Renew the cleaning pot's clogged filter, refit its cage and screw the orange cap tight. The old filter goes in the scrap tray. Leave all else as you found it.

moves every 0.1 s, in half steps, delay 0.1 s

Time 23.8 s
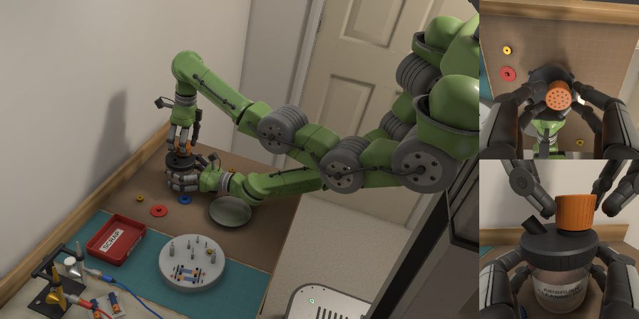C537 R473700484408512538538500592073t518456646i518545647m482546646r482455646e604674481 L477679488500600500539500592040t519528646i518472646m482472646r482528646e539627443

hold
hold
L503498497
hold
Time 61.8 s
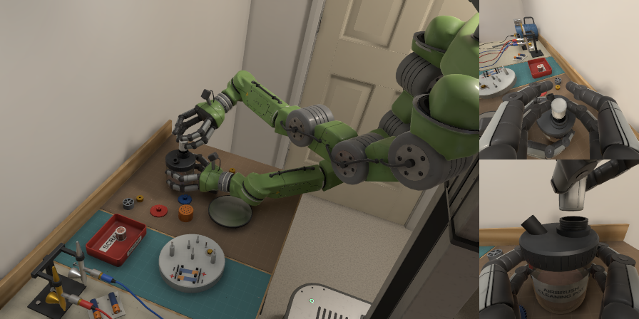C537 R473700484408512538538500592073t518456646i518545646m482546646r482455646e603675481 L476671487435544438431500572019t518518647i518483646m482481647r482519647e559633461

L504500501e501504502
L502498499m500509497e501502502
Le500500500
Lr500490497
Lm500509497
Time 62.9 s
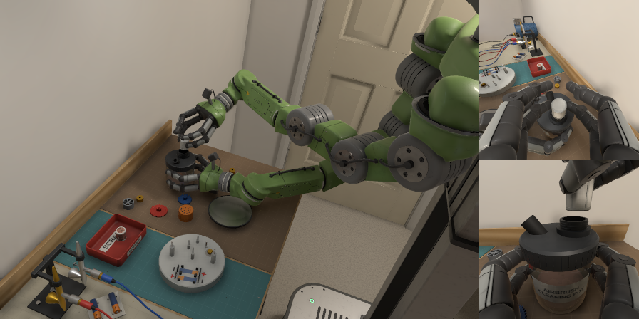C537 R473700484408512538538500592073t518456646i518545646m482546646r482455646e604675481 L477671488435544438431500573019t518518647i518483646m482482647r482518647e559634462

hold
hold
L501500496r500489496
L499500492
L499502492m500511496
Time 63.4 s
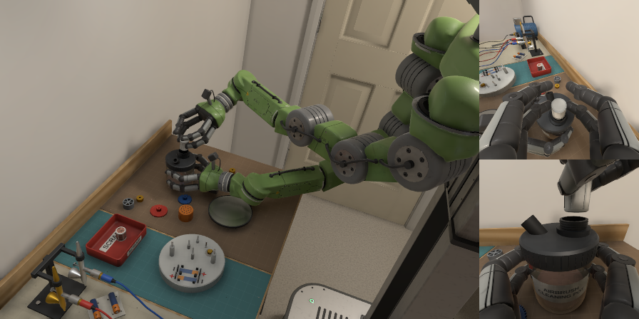C537 R473700484408512538538500592073t518456646i518545646m482546646r482455646e604675481 L476672487435544438431500573019t518518647i518483646m482482647r482518647e559634461

L501506496
L501510497r500488496
L501512497
L503514497
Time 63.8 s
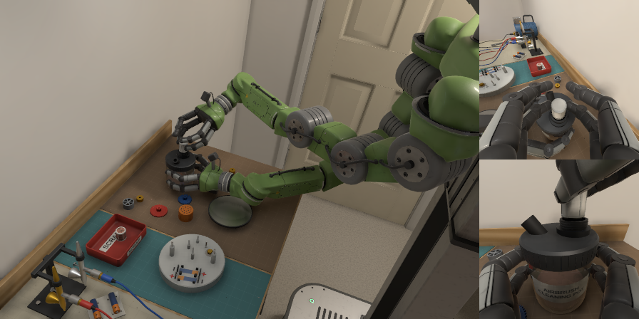C537 R473700484408512538538500592073t518456646i518545646m482546646r482455646e604675481 L476674486435544438431500573019t518518647i518483646m482482646r482518647e559635461

L503518497
L503520497m500511497
L501514497
hold
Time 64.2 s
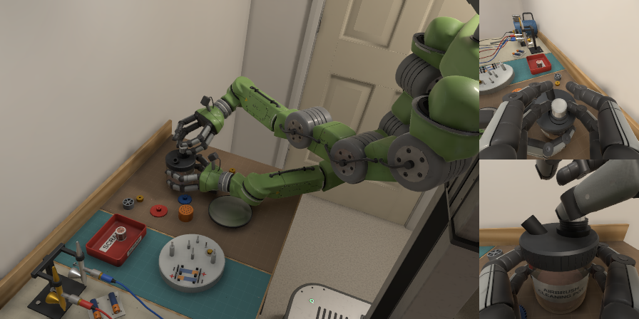C537 R473700484408512538538500592073t518456646i518545646m482546646r482455646e604675481 L476678487435544438431500572019t518518647i518483646m482482646r482518647e559636461

Lr500487496
L503500497m500512496
hold
Lt500503500i500497500m500509497r500490496
L501500497501498502500t500509500i500491500m500502498r500497497
Lt500513500i500486500m500495498r500504498
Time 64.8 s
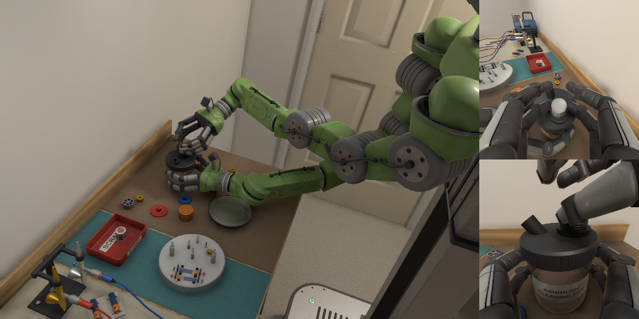C537 R473700484408512538538500592073t518456646i518545646m482546646r482455646e604675481 L476678487435544438431500573020t518518647i518482646m482482647r482518647e559636461

L501500497503498503500t500516500i500483500m500486499r500513499
L503496497t500512500i500487500m500483500r500516500
L503486497m500486501r500515501
L501476496502500499500m500492501r500509501
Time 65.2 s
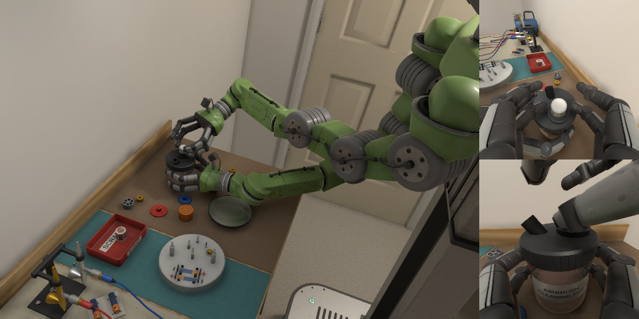C537 R473700484408512538538500592073t518456646i518545646m482546646r482455646e604675481 L476678486435544438430497572054t518536647i518465647m482470645r482529645e559636462

L487464485505502496500
L471460467505506490500
L451474445510512484500
L437492430512516479500
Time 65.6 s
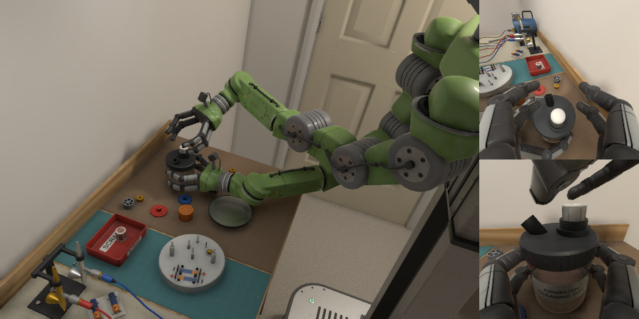C537 R473700484408512538538500592073t518456646i518545646m482546646r482455646e604675481 L473672484435548441432498573060t518538647i518462647m482463646r482538646e558637458

L432514425512518479500
L431530430511518482500
L437548436510516484500
L443556441510514486500
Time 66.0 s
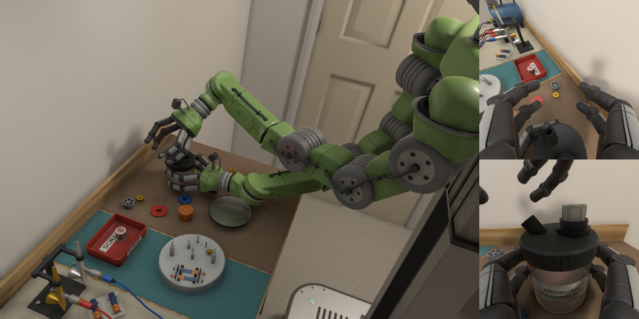C537 R473700484408512538538500592073t518456646i518545646m482546646r482455646e604675481 L458676469437563454442501581060t518538647i518462647m482463646r482538646e552645443

L445566442509514489500
L448566443510514491500
L454564448508512491500
L461554456508510491500
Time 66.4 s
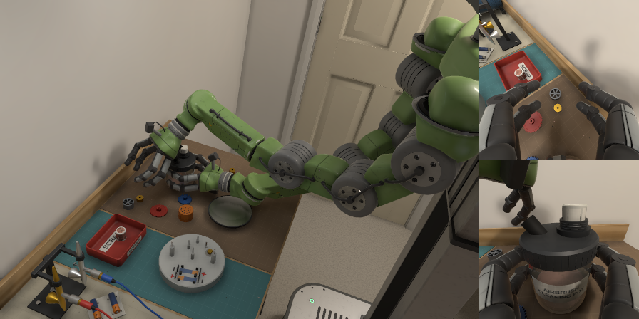C537 R473700484408512538538500592073t518456646i518545646m482546646r482455646e604675481 L446689457439571464449501586060t518538647i518462647m482462646r482538646e547650434

L472538471504508494500
L484522482
L494508494502502499500
L499504496
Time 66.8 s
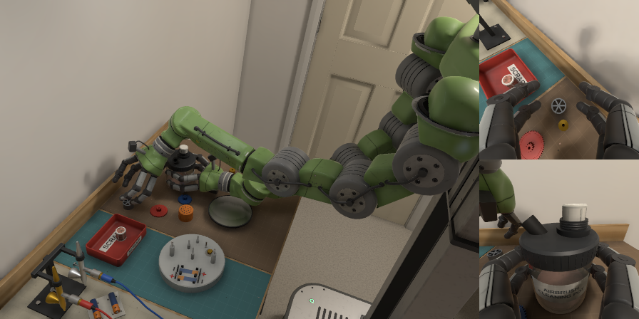C537 R473700484408512538538500592073t518456646i518545646m482546646r482455646e604675481 L441696452440574468453500588060t518538647i518462647m482462646r482538646e544650432

hold
hold
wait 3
L503498501
hold
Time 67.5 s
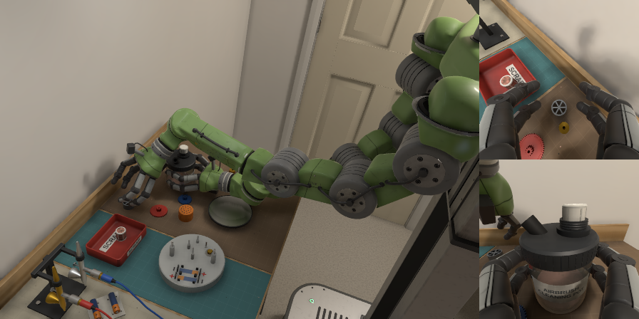C537 R473700484408512538538500592073t518456646i518545646m482546646r482455646e604675481 L440697452440574469453500588060t518538647i518462647m482462646r482538646e544650431

hold
hold
L503506501t500494500i500506500m500505500r500495500
L503516501t500489500i500511500m500511500r500489500
L503528501t500488500i500512500m500512500r500488500
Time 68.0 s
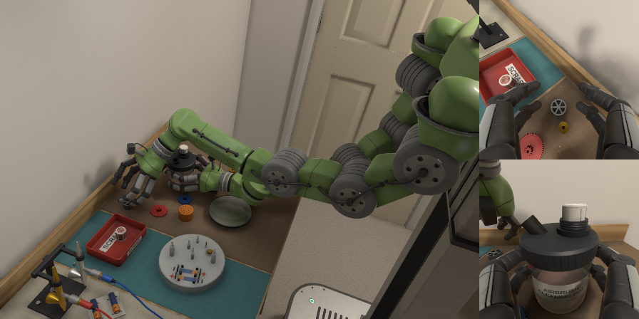C537 R473700484408512538538500592073t518456646i518545646m482546646r482455646e604675481 L440698452440574469453500588054t518535647i518465647m482465646r482535646e544650431

L504534501t500488500i500512500m500512500r500488500
L504532501t500498500i500503500m500502500r500498500
L503522501t500494498i500508498m500508498r500492498
L502510499t500497500i500504500m500504500r500496500
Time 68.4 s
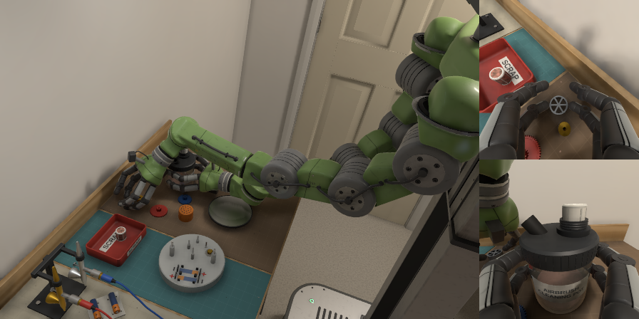C537 R473700484408512538538500592073t518456646i518545646m482546646r482455646e604675481 L441704452441574468453500588032t518524647i518476647m482476646r482525646e544652432

Lt500497500i500503500m500503500r500497500
Lt500496499i500506498m500507498r500494498
L502498499t500493497i500511496m500512496r500488496
hold
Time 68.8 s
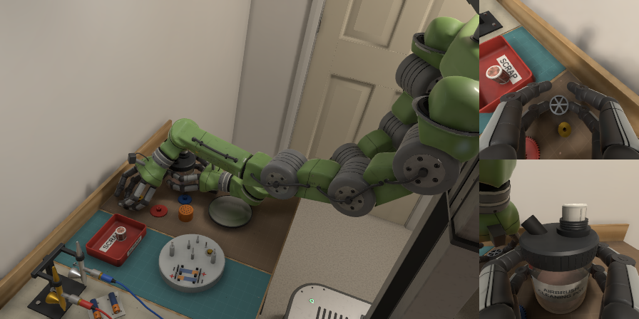C537 R473700484408512538538500592073t518456646i518545646m482546646r482455646e604675481 L441705452440574469453500588019t518518645i518483645m482479646r482522646e544652432

L502496499i500505499
L502486499i500501500
L502472499t500506503i500490504m500501501r500498501
L506448504
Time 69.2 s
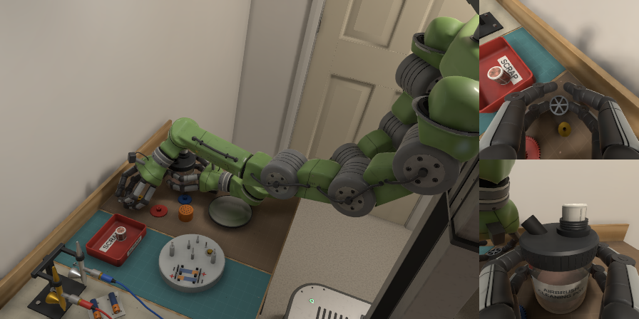C537 R473700484408512538538500592073t518456646i518545646m482546646r482455646e604675481 L441704452440574469453500588008t518514644i518489643m482479646r482521646e544652432

L512428511m500502501
L528420527500498500500r500497500
L543420541500496500500m500504499
L555424554500496500500r500496500
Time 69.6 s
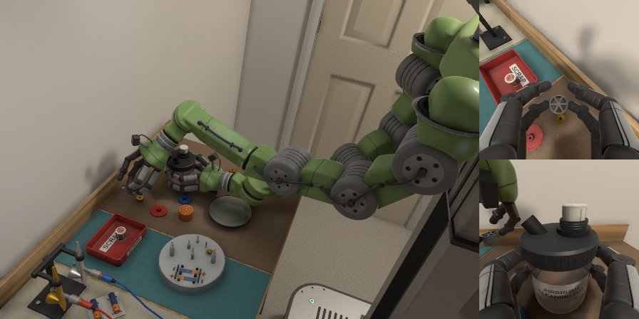C537 R473700484408512538538500592073t518456646i518545646m482546646r482455646e604675481 L444690456440574469453499588023t518519646i518480647m482478648r482522647e545650432

L559424559500496500500m500505499r500496499
L561430560499494498500m500505499r500495499
L563436564497494499500
L569452570497494499500m500505498r500495498
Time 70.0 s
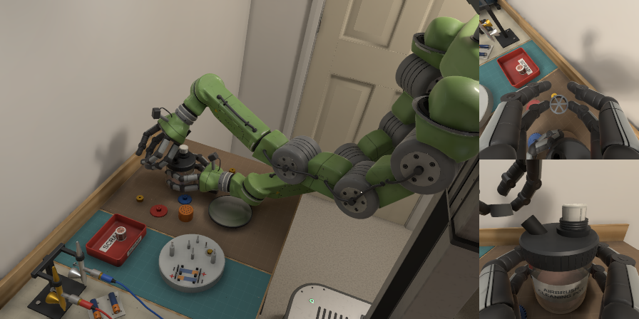C537 R473700484408512538538500592073t518456646i518545646m482546646r482455646e604675481 L456675467441574467450499587023t518519646i518480647m482478647r482522648e550645438

L574472573499494498500m500506498r500494498
L571490570500494500500
L564500561500494500500r500494498
L546506544m500506498r500493498
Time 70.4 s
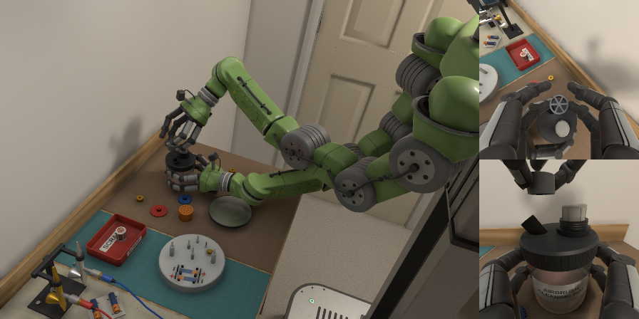C537 R473700484408512538538500592073t518456646i518545646m482546646r482455646e604675481 L470671481442574465447499585023t518519646i518480647m482478647r482522647e555640446

L528502527m500507498
L514502512
L508500504r500493498
Lr500492498
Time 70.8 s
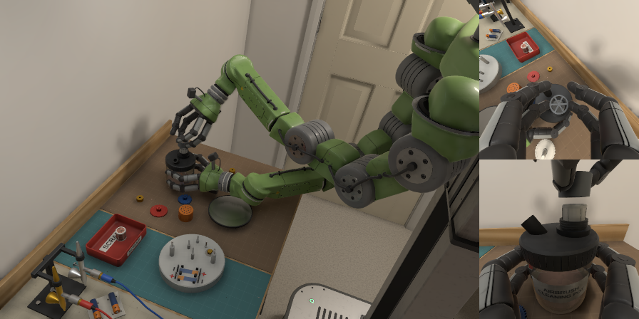C537 R473700484408512538538500592073t518456646i518545646m482546646r482455646e604675481 L475671487443574464446500584023t518519646i518480647m482478647r482522647e558639450

hold
Lm500508497r500492497
hold
Lr500491497
Lm500509497
Lm500509498
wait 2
Lm500510497r500490497
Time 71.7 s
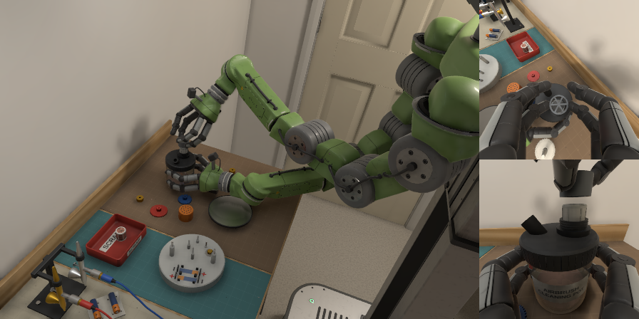C537 R473700484408512538538500592073t518456646i518545646m482546646r482455646e604675481 L475671487443574464446500584023t518519646i518480647m482479647r482521647e558639450

L504500499
L504502499
L504504499
Ri501455486m501455487r501545486 L501508497m500511497
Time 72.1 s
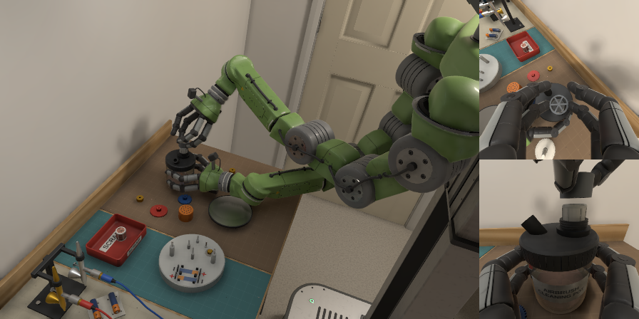C537 R473700484408512538538500592073t518456646i518545646m482546646r482455646e604675481 L475672487443574464446500584023t518519646i518480647m482479647r482521647e558639450

L501510497r500489497
L501510497
L502512499m500511497
L502516499
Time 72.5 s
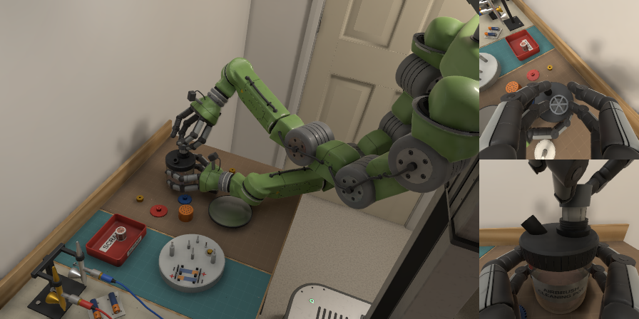C537 R473700484408512538538500592073t518456646i518545646m482546646r482455646e604675481 L475674487443574464446500584023t518519646i518480647m482479647r482521647e558641450

L502516499m500512497r500488497
L504512499
L504508499
Lm500512496
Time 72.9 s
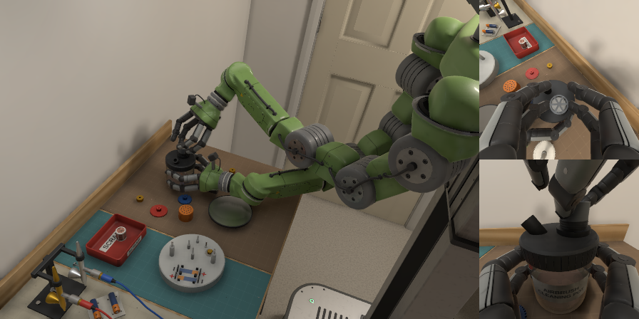C537 R473700484408512538538500592073t518456646i518545646m482546646r482455646e604675481 L475677487443574464446500584023t518519646i518480647m482479647r482521647e559642450

hold
Lr500487496
Lm500512496
L501502497500498500500t500506500i500494500m500507497r500493497
Lt500512500i500489500m500500497r500500497
L502500499503496501500t500516500i500485500m500492498r500508498
L502500499503496503500i500488500m500489499r500510499
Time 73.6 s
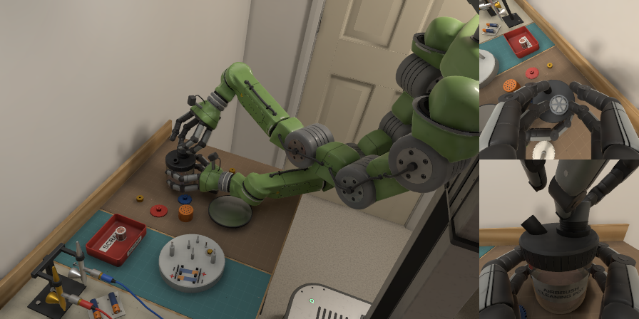C537 R473700484408512538538500592073t518456646i518545646m482546646r482455646e604675481 L475677487443574464446499584035t518526647i518475647m482478646r482522646e559642450

L502492499m500488500r500512500
L501480497m500491501r500509501
L503466491506498498500m500494502
L505462477512492492500r500503501
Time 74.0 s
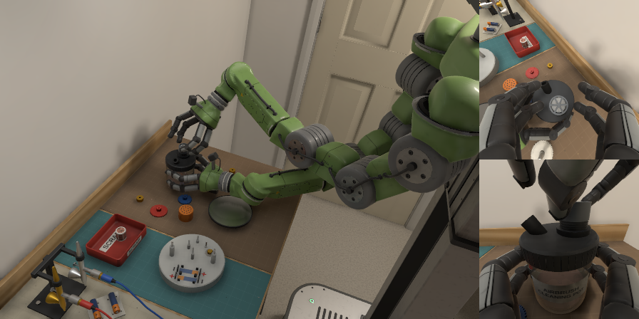C537 R473700484408512538538500592073t518456646i518545646m482546646r482455646e604675481 L475676487443574464444498583057t518537646i518464647m482466645r482534645e559642450

L507468462519488488500
L509482451524484484500
L511494444525480481500
L511500444527478479500
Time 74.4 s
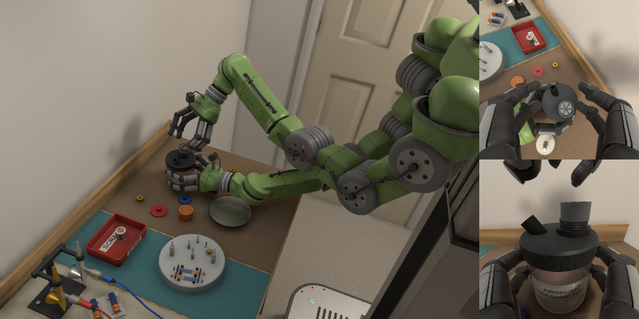C537 R473700484408512538538500592073t518456646i518545646m482546646r482455646e604675481 L477670480451582470438492578058t518537646i518463647m482463647r482537646e557641445

L511506444527478479500
L511512444525478479500
L511524442522478478500
L513536441522478476500
